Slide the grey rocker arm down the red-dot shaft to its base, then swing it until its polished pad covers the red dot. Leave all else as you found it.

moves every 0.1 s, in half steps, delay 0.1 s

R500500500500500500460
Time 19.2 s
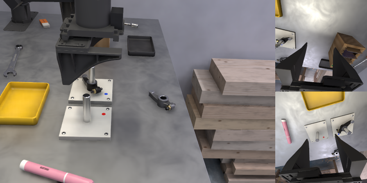C533 R473566363500600501495499600075 L460566429500600500496500600075

R506502503500492500460
R516506511502480500469
R524508514504468501500
R530510517506462501500
R532512517506458501500
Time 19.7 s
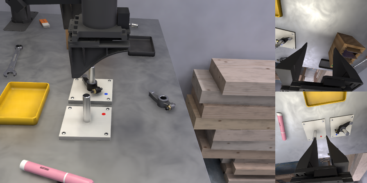C533 R477567365499600502478497598028 L460566429500600500496500600075

R533512520506456501500
R533512520506456501500
R533512520506456499500
R533514520506456499500
R533514520506456499500
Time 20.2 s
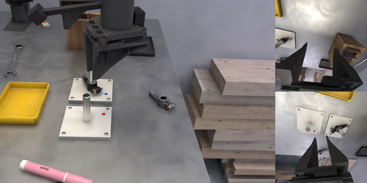C533 R484570370497600506446493584028 L460566429500600500496500600075

R533514520506458499500
R535512520507458497500
R535512520507456497500
R535510520509456497500
R533510520509456497500
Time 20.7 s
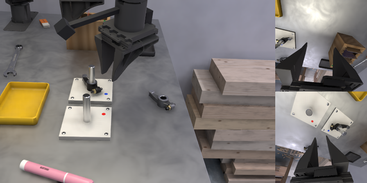C533 R491572374496599509423491563028 L460566429500600500496500600075

R533510520507458497500
R533512520507456497500
R533512520507456497500
R533512520509456497500
R531512519509458497500
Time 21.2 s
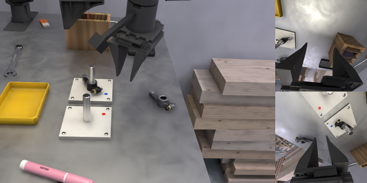C533 R500575378494599514405490529028 L460566429500600500496500600075

R531512519509458495500
R531514519507456495500
R532514517507456495500
R534516518509456495500
R533518520509458493500
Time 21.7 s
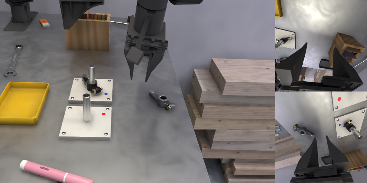C533 R507578382492598518400493494028 L460566429500600500496500600075

R533520520509458493500
R532518517507460495500
R528518517507464495500
R521512510505476497500
hold
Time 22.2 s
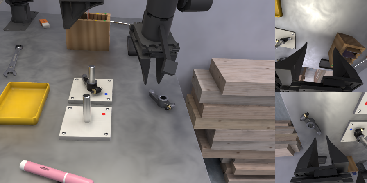C533 R514582386491597521406498465028 L460566429500600500496500600075

R504502503502496498500
hold
R500502502
hold
R500506500
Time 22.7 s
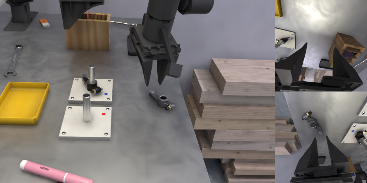C533 R514583386491597521407499464028 L460566429500600500496500600075

R500518502
R500528502
R502532502
R502532502
R500530500
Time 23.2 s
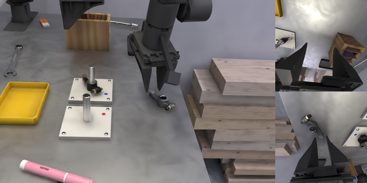C533 R514588387491597521407499464028 L460566429500600500496500600075

R498522502
hold
hold
hold
R500504502500500500472
hold
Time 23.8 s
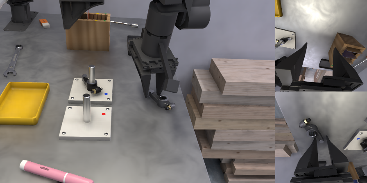C533 R514591387491597521407500464028 L460566429500600500496500600075

R500502500
hold
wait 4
R500498500500502500500
R498480498500510500500
R494458497498520500500
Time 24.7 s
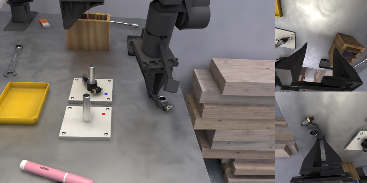C533 R514590387492597521406500466012 L460566429500600500496500600075

R483442491496530499500
R471438481496538499500
R456440470496542497500
R447444467496544497500
R441444464498544498500
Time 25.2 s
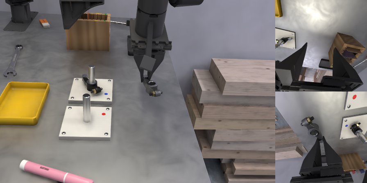C533 R507577382499598520400500494012 L460566429500600500496500600075

R443448464498546498500
R445458463498544498500
R447470463498544498500
R449488465500544498500
R453500468503546496500
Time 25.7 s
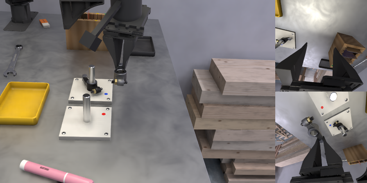C533 R494569374507598519405501530012 L460566429500600500496500600075

R457508468503544496500
R460510471503542496500
R465510476502534498500
R473508481502526498500
R486504488
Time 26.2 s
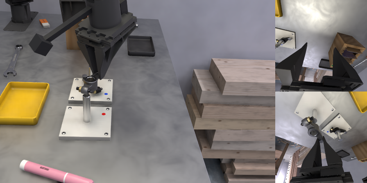C533 R485571368514597518418502557012 L460566429500600500496500600075

hold
R500500498498502498500
hold
hold
hold
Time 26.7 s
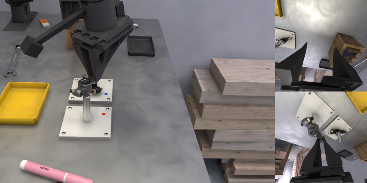C533 R484571367515597517419502559012 L460566429500600500496500600075

R502504500
R502508500502500498500
R502510498
R500512500
R500510500
R500510500
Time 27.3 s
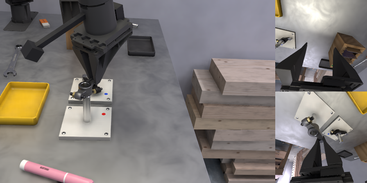C533 R484573367516597518419502559012 L460566429500600500496500600075

R502512498
R502514500
R498496500
hold
R496494499
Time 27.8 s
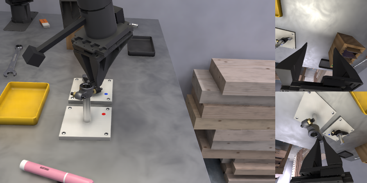C533 R484574367516597518419503559012 L460566429500600500496500600075

hold
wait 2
R502496500505500495500
R504492501514500488500
R506494501518500487500
R504500501
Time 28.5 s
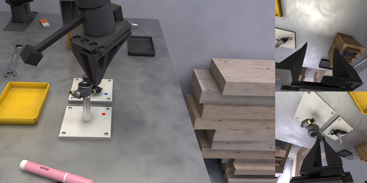C533 R485573367520595523419503559011 L460566429500600500496500600075

R502508500
R502510500
R502510500
R498512500
R498510502
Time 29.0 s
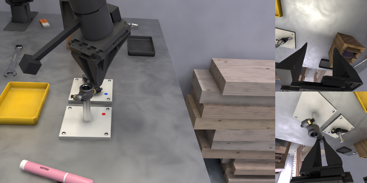C533 R485575367522594526419503559011 L460566429500600500496500600075

hold
hold
hold
R498514500
R500526502
R500536502
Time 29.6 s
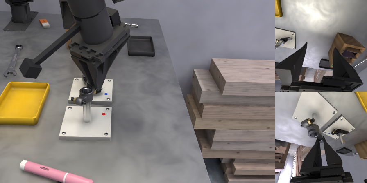C533 R485577367523594526419503559012 L460566429500600500496500600075

R500540500
R500540500
R500538502
R500534502
R500528500500502500500
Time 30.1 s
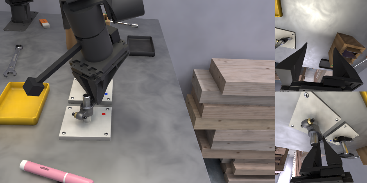C533 R485586367522594526419503559011 L460566429500600500496500600075

R502516498500514498500
R507508495500528498500
R509502493500536500500
R509500493500538500500
R507500493500540500500
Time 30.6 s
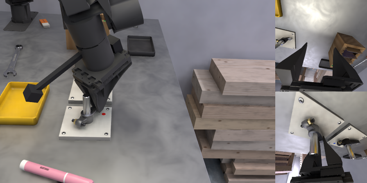C533 R486589367527594522430503572011 L460566429500600500496500600075

R507500493502540500500
R508500491502540500500
R505498493500536500500
R503498494500526500500
R501500496
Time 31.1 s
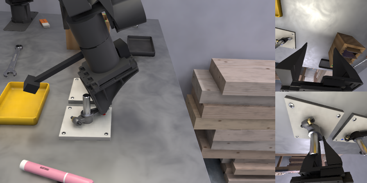C533 R488588365533593513455504589011 L460566429500600500496500600075

hold
hold
R498500500500502500516
hold
hold
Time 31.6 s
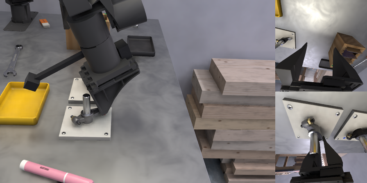C533 R488588364534593512458504591027 L460566429500600500496500600075

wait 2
R500500500
R500498500
R500494500
R500484500
R498470498
R498448498
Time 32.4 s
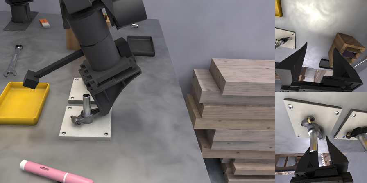C533 R488586364534593512458504591027 L460566429500600500496500600075

R498426500
R498416500
R498418498
R498438498
R500466498
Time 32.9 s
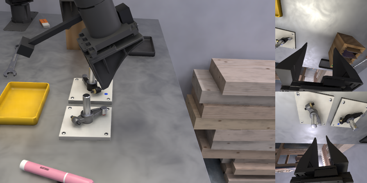C533 R488569364534593512458504591027 L460566429500600500496500600075

hold
R500496500
hold
hold
hold
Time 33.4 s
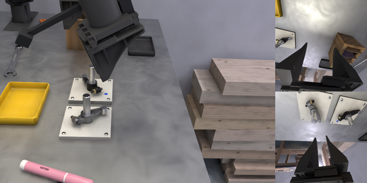C533 R488567364534593512458504591027 L460566429500600500496500600075

hold
hold
hold
hold
